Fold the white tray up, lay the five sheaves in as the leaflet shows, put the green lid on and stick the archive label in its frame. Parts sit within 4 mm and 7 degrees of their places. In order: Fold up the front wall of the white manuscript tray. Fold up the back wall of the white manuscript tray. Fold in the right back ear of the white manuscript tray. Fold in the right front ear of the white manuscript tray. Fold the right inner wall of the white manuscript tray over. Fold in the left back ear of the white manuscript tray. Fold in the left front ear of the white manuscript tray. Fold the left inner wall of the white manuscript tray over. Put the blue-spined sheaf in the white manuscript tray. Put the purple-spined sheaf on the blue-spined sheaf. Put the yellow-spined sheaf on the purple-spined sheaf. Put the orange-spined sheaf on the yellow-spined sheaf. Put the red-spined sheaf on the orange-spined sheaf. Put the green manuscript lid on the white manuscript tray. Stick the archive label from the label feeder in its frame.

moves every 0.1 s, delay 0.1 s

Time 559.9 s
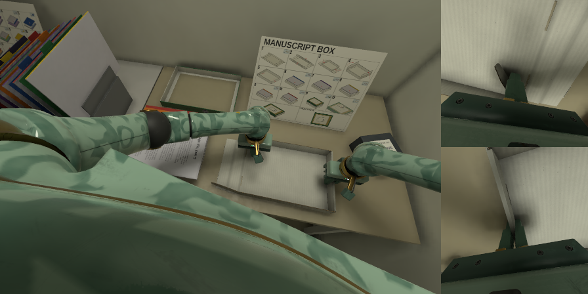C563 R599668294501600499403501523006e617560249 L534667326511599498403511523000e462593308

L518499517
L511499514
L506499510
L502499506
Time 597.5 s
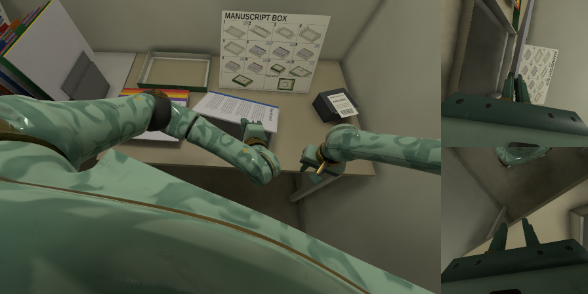C563 R576656300501600499411501545032e612554258 L520631340489539591514410541006e462586315

L497526506
L499531507502500500500
L501527506e514500495
L502517506
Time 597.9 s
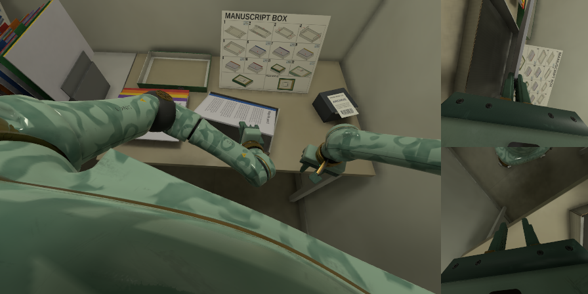C563 R576656300501600499411501545032e612554258 L519640343489538592514409539006e465586314

L502505507
L501499505
hold
L499499499
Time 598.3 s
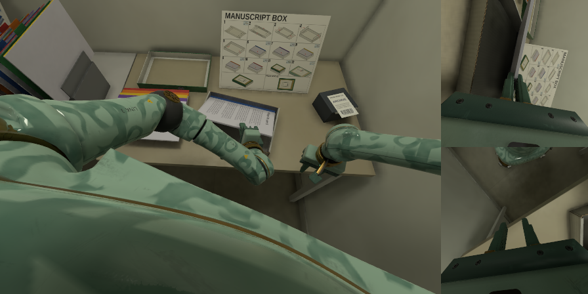C563 R576656300501600499411501545032e612554258 L520644345489538592514409540006e468585314

L499500498
L499504498
L500508498
L499513496498500501500
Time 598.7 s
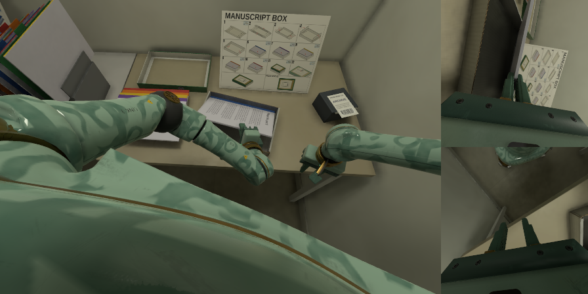C563 R576656300501600499411501545032e612554258 L520645345489538592514409539006e468585313

L498515494494500503500
L497518492490500504500
L497518493488500504500
L498512496490500503500
